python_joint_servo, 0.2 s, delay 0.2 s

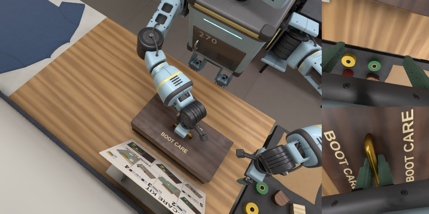R joints 108 -6 -97 65 -88 84 -16, 499 86 129, 0 -1 -100, 100 -5 0, 11. L joints 127 59 -116 96 99 -80 -57, 497 375 172, -1 0 -100, -100 3 1, 108. Torso joints 465. Base. Camera 805 120 969, -37 -19 -91, -57 82 6
right.servo_j([1.883, -0.099, -1.699, 1.136, -1.536, 1.461, -0.287])
right.gripper.move(0.011)
left.servo_j([2.223, 1.022, -2.022, 1.678, 1.722, -1.392, -0.994])
left.gripper.move(0.108)
torso.move(0.465)
base.move(0.000, 0.000, 0.000)

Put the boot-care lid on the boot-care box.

right.servo_j([1.878, -0.100, -1.702, 1.134, -1.538, 1.457, -0.288])
right.gripper.move(0.000)
left.servo_j([2.223, 1.022, -2.022, 1.679, 1.721, -1.392, -0.993])
